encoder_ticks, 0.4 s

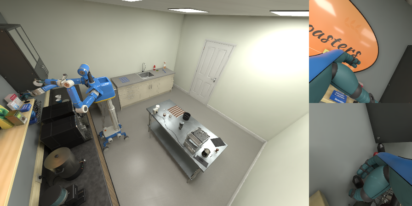R joints 97 24 -71 56 33 -73 146, 838 -3 1537, 80 36 -49, 41 -91 0, 41, tips 15 19 124, 21 75 125, 4 75 125. L joints 61 66 28 105 83 -82 81, 455 308 1857, 42 -90 -14, -87 -36 -32, 96, tips 15 12 123, 21 -106 124, 4 -106 125. Torso joints 925. Base. Camera 160 1696 2400, -49 -60 -63, -81 59 6
3156,2323,1237,2680,2419,1217,3713,41,15,19,124,21,75,125,4,75,125,2743,2801,2371,3243,2990,1118,2966,96,15,12,123,21,-106,124,4,-106,125,925,0,0,2048

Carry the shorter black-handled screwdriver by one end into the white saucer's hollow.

3155,2323,1237,2680,2418,1217,3713,30,15,25,124,21,68,125,4,67,125,2743,2801,2371,3242,2990,1118,2965,96,15,12,123,21,-106,124,4,-106,125,925,0,0,2048
